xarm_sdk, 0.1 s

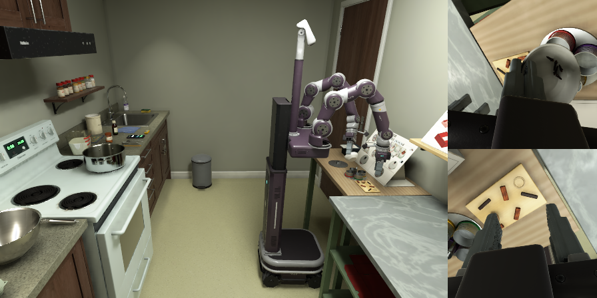R 381 -267 133, 1 0 -100, -39 -92 0, 54. L 298 -53 159, -18 -48 -86, 56 67 -49, 5. Base. Camera -459 -1726 808, -2 94 -35, 100 2 0
right.set_servo_cartesian([381.5, -266.6, 133.1, -179.9, -0.4, -22.9])
right.set_gripper_position(490)
left.set_servo_cartesian([297.9, -53.3, 158.6, -150.4, 8.3, 145.0])
left.set_gripper_position(45)
base.move(0.0, 0.0, 0.0)

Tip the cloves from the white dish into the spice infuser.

right.set_servo_cartesian([381.4, -266.5, 133.1, -179.8, -0.4, -22.9])
left.set_servo_cartesian([295.2, -71.5, 142.8, -147.2, 11.6, 137.0])
left.set_gripper_position(4)
base.move(-0.2, 0.0, 0.0)
